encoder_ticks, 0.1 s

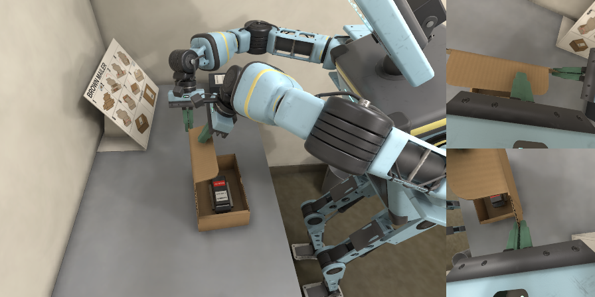R joints 116 35 -88 74 -71 77 -52, 608 -156 185, 1 42 -91, 100 0 1, 2. L joints 146 5 -114 90 -88 62 87, 565 -34 250, 48 -7 -87, 1 -100 9, 0. Torso joints 419. Base. Camera 564 544 801, -7 -69 -72, -100 10 0
3370,2442,1052,2894,1236,2923,1457,2,3711,2110,747,3076,1050,2751,3036,0,419,0,0,2048

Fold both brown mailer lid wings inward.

3371,2437,1052,2884,1240,2929,1459,0,3716,2091,695,3140,920,2711,3174,0,419,0,0,2048
